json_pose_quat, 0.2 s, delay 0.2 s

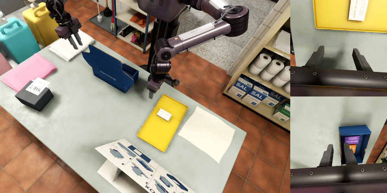R 568 -172 1075, -5 27 -96, -100 -6 3, 24. L 496 265 959, 0 0 -100, 100 3 0, 65. Base. Camera 998 454 1749, -48 -23 -85, -55 83 9
{"right": {"position": [0.568, -0.172, 1.075], "rotation": [0.084, -0.721, 0.679, 0.111], "gripper": 0.024}, "left": {"position": [0.496, 0.265, 0.959], "rotation": [0.001, 0.697, 0.717, -0.002], "gripper": 0.065}, "base": [0.000, 0.000, 0.000]}

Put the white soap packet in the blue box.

{"right": {"position": [0.568, -0.172, 1.076]}, "left": {"position": [0.533, 0.353, 0.941], "rotation": [0.000, 0.694, 0.720, 0.001], "gripper": 0.062}}
